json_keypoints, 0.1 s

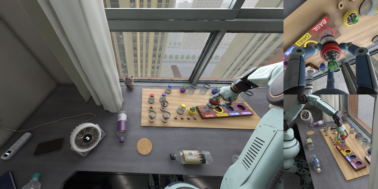R 477 -300 164, 20 8 -98, 84 49 21, 50, tips 0 -32 146, 29 17 146, -29 17 146. Base. Camera 55 212 691, 67 1 -74, 2 -100 0
{"arm": {"points": [453.7, -309.8, 281.5, 447.7, -317.7, 156.8, 507.2, -283.0, 171.6], "thumb": [0.0, -32.4, 146.2], "index": [28.9, 16.6, 146.3], "middle": [-29.3, 17.0, 146.2]}, "base": [0.0, 0.0, 0.000]}

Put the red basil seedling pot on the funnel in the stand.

{"arm": {"points": [453.9, -309.8, 281.5, 454.1, -314.0, 158.4, 501.0, -286.7, 170.0], "thumb": [0.0, -30.4, 145.7], "index": [24.9, 15.0, 145.3], "middle": [-25.8, 15.0, 145.7]}}
